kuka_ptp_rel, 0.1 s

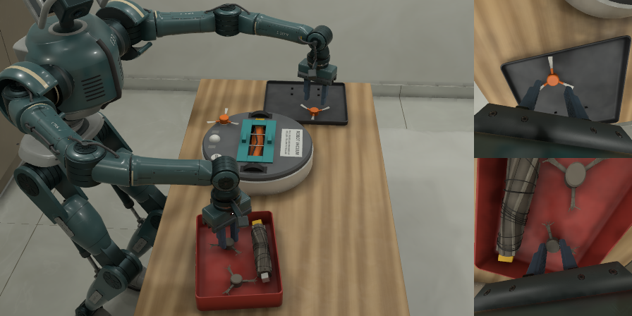R joints 88 28 -97 57 -87 83 -124, 602 -233 29, 0 0 -100, -45 -89 0, 26. L joints 88 38 -88 42 -91 90 -93, 606 402 63, -1 0 -100, -99 11 1, 46. Torso joints 329. Base. Camera 1050 -1088 1036, -35 71 -62, 91 42 -3

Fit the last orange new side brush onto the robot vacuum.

R: GRIP(1.3)
L: PTP_REL {A1 -0.42, A2 -0.03, A3 0.03, A4 -0.10, A5 -0.01, A6 -0.38, A7 3.47}
